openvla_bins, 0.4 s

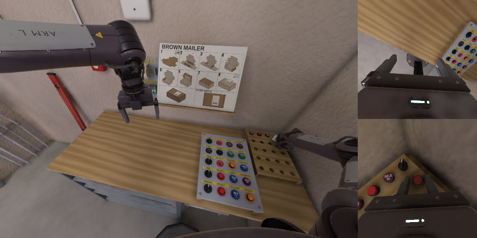R 679 162 799, 56 21 80, 62 54 -57, 40. L -148 -4 488, 0 72 69, 98 -12 13, 110. Base. Camera 735, 0 -72 -69

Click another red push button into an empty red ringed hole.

128 128 128 128 128 128 1 128 128 128 128 128 128 255 128 128 128
